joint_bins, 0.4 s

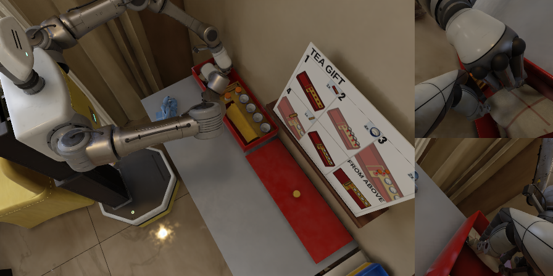R joints 84 33 -116 85 41 11 26, 669 59 74, 25 24 -94, -7 97 23, 0, tips 17 42 134, 18 58 135, 7 48 68, -11 46 60. L joints 92 28 -133 59 -7 26 83, 756 59 74, 25 21 -95, -6 98 20, 0, tips 17 -43 133, 18 -59 135, 7 -49 68, -11 -46 60. Torso joints 765. Base. Camera 333 -672 1169, 14 37 -92, 87 -48 -6

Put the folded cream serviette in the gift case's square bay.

122 131 132 127 126 131 124 0 128 128 129 128 128 128 128 128 128 128 128 128 128 121 123 122 129 130 132 0 128 128 128 128 128 128 128 128 128 128 128 128 128 128 128 128
